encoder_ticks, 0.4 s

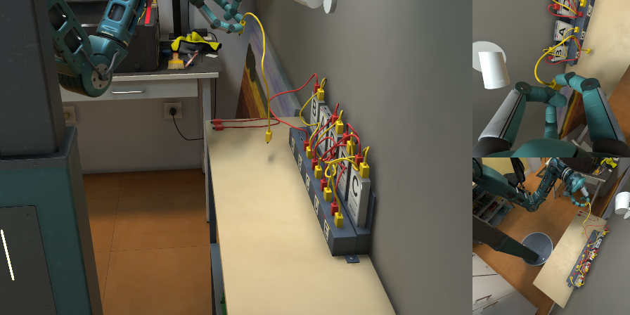R joints 39 22 118 -71 -80 -128, 309 -435 337, -7 -73 -68, 40 61 -69, 18, tips 0 16 118, 15 8 151, -16 9 151. Torso joints 719. Base. Camera -957 -283 688, 87 -10 -48, -11 -99 0
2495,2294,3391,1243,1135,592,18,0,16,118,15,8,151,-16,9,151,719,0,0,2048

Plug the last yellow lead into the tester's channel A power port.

2479,2239,3489,1280,1292,436,3,1,16,118,-7,-3,137,6,-4,138,719,0,0,2048
